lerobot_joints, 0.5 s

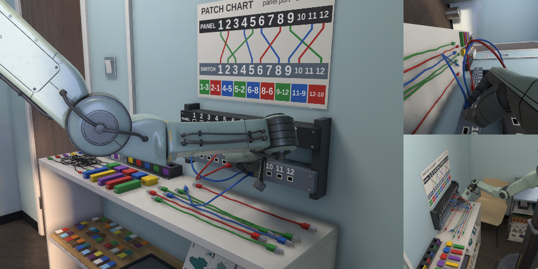R joints -43 36 54 65 -85 -144, 409 604 124, 4 76 -65, -97 17 14, 1, tips 19 42 149, 21 70 151, 9 54 76, -14 52 68. Torso joints 700. Base. Camera 698 -254 411, -45 87 -20, 89 45 0
{"j1.pos": -43.4, "j2.pos": 36.1, "j3.pos": 53.5, "j4.pos": 64.6, "j5.pos": -84.9, "j6.pos": -144.1, "grip.pos": 0, "thumb_x.pos": 18.9, "thumb_y.pos": 42.5, "thumb_z.pos": 148.7, "index_x.pos": 21.3, "index_y.pos": 70.0, "index_z.pos": 150.5, "middle_x.pos": 8.6, "middle_y.pos": 54.2, "middle_z.pos": 75.7, "ring_x.pos": -13.5, "ring_y.pos": 52.0, "ring_z.pos": 67.8, "t1.pos": 700.5, "forward.pos": 0.0, "left.pos": 0.0, "turn_left.pos": 0.0}

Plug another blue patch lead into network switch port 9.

{"j1.pos": -43.1, "j2.pos": 35.2, "j3.pos": 55.2, "j4.pos": 64.6, "j5.pos": -85.4, "j6.pos": -143.6, "grip.pos": 0, "thumb_x.pos": 19.9, "thumb_y.pos": 49.4, "thumb_z.pos": 146.7, "index_x.pos": 22.3, "index_y.pos": 62.0, "index_z.pos": 148.5, "middle_x.pos": 8.6, "middle_y.pos": 54.2, "middle_z.pos": 76.7, "ring_x.pos": -13.5, "ring_y.pos": 51.0, "ring_z.pos": 67.7, "t1.pos": 700.5, "forward.pos": 0.0, "left.pos": 0.0, "turn_left.pos": 0.0}
